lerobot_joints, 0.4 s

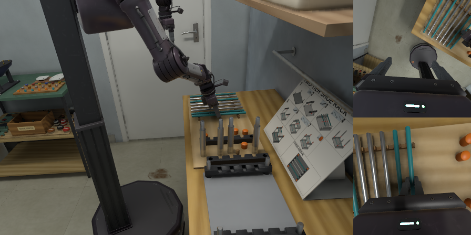R joints 18 17 -57 69 -10 -60 88, 471 -100 34, 31 -14 -94, -39 -92 0, 11. L joints 105 61 -118 125 -74 -2 152, 372 245 333, 0 0 -100, 0 -100 0, 110. Torso joints 945. Base. Camera -86 -1015 634, 30 81 -49, 92 -39 -8
{"right_j1.pos": 18.4, "right_j2.pos": 17.1, "right_j3.pos": -56.9, "right_j4.pos": 68.6, "right_j5.pos": -9.8, "right_j6.pos": -60.2, "right_j7.pos": 87.6, "right_grip.pos": 10, "left_j1.pos": 105.3, "left_j2.pos": 61.1, "left_j3.pos": -118.2, "left_j4.pos": 125.3, "left_j5.pos": -73.7, "left_j6.pos": -2.4, "left_j7.pos": 152.1, "left_grip.pos": 100, "t1.pos": 944.9, "forward.pos": 0.0, "left.pos": 0.0, "turn_left.pos": 0.0}

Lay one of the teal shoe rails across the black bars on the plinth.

{"right_j1.pos": 10.9, "right_j2.pos": 25.1, "right_j3.pos": -46.0, "right_j4.pos": 86.1, "right_j5.pos": -16.3, "right_j6.pos": -68.3, "right_j7.pos": 88.3, "right_grip.pos": 7, "left_j1.pos": 105.3, "left_j2.pos": 61.1, "left_j3.pos": -118.1, "left_j4.pos": 125.4, "left_j5.pos": -73.7, "left_j6.pos": -2.4, "left_j7.pos": 152.2, "left_grip.pos": 100, "t1.pos": 945.0, "forward.pos": -0.1, "left.pos": -0.1, "turn_left.pos": 0.0}
